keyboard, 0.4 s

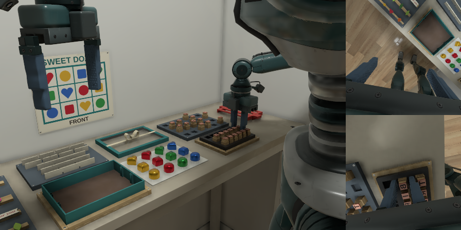R 223 366 941, 0 100 0, 66 0 -75, 27. L -156 103 431, 0 100 0, 34 0 94, 110. Base. Camera 398, 0 32 95, 100 1 0

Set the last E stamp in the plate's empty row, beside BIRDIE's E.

R> a3 r23 w3
